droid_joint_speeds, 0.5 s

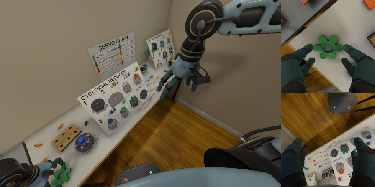R joints -6 135 27 127 -44 77 134, 344 -224 350, 0 0 -100, 0 100 0, 112, tips 19 -66 131, 19 66 131, -19 66 131, -19 -66 131. L joints 63 105 -105 141 -120 59 41, 232 349 48, 0 0 -100, 100 -4 0, 65, tips 19 41 131, 19 -41 131, -19 -41 132, -19 41 131. Torso joints 733. Base. Camera 126 -20 629, 63 -17 -76, -26 -96 0

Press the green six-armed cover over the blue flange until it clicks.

[0.00, 0.00, 0.00, 0.00, 0.00, 0.00, 0.00, 0.00, 0.000, 0.000, 0.000, 0.000, 0.000, 0.000, 0.000, 0.000, 0.000, 0.000, 0.000, 0.000, -0.08, -0.16, -0.09, -0.13, -0.17, -0.11, 0.13, 0.41, 0.000, 0.000, 0.000, 0.000, 0.000, 0.000, 0.000, 0.000, 0.000, 0.000, 0.000, 0.000, 0.000, 0.000, 0.000, 0.000]
